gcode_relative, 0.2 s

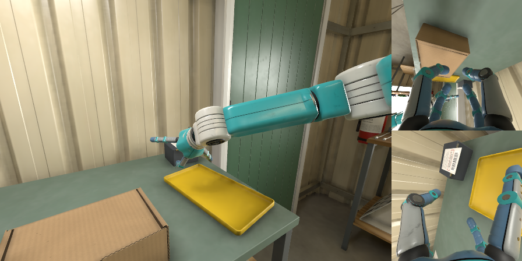R 626 -304 127, 83 -10 -54, -43 52 -74, 71, tips 0 -46 123, 96 0 109, 0 38 124, -96 0 109. L 498 112 184, 23 -51 -83, 42 82 -39, 34, tips 0 23 123, 27 0 123, 0 -24 124, -25 0 124. Base. Head -33 15. Camera 155 -51 331, 81 -53 -25, -54 -84 0

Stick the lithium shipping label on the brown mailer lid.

T1 G91 G1 X25.8 Y-31.7 Z-9.0 A-8.5 B-4.3 C4.9 S52.6
T1 M100 (thumb) 0.0 5.9 0.0
T1 M100 (middle) 0.0 -7.2 0.1
T2 G91 G1 X1.0 Y0.1 Z0.3 A-0.5 B0.2 C0.2 S23.3
T2 M100 (thumb) 0.0 -3.7 0.0
T2 M100 (index) -2.8 0.0 0.0
T2 M100 (middle) 0.0 3.3 0.1
T2 M100 (ring) 3.3 0.0 0.0
